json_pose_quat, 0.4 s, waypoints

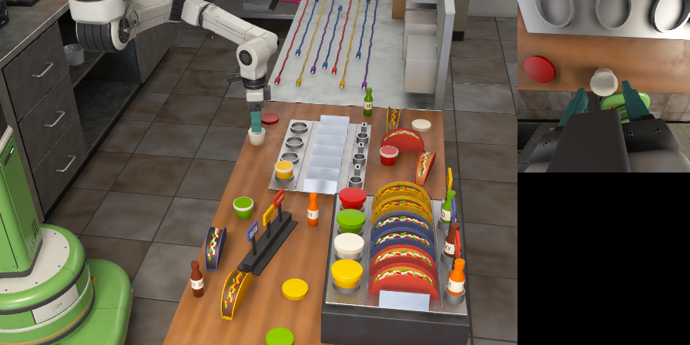R 706 125 892, 0 0 -100, 0 -100 0, 61. Base. Camera 725 -1620 1917, -1 82 -57, 100 -2 -4
{"arm": {"position": [0.706, 0.125, 0.892], "rotation": [0.000, 1.000, 0.000, -0.001], "gripper": 0.061}, "base": [0.000, 0.000, 0.000]}

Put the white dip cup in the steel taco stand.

{"arm": {"position": [0.705, 0.125, 0.857], "rotation": [0.000, 1.000, 0.000, 0.000]}}
